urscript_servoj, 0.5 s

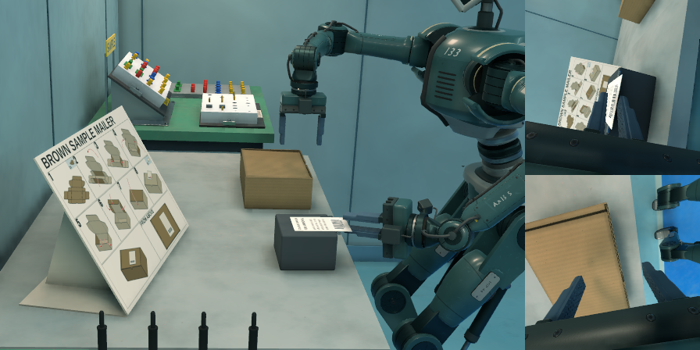R joints 95 20 -95 93 95 -86 -18, 458 -37 933, 0 0 -100, -100 0 0, 84. L joints 94 97 -142 103 51 44 110, 412 412 881, 87 -48 -8, -9 0 -100, 16. Torso joints 358. Base. Camera 709 1755 1398, -8 -95 -30, -100 7 4
servoj([1.6604, 0.3483, -1.6590, 1.6154, 1.6502, -1.5089, -0.3121]) # right
rq_move(60) # right
servoj([1.6469, 1.6958, -2.4736, 1.7993, 0.8866, 0.7592, 1.9137]) # left
rq_move(217) # left
set_torso([0.358])
set_base([0.000, 0.000, 0.0000])

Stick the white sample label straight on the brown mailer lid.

servoj([1.6437, 1.6945, -2.4714, 1.7989, 0.8888, 0.7608, 1.9119]) # left
rq_move(233) # left
set_base([0.000, 0.000, 0.0001])
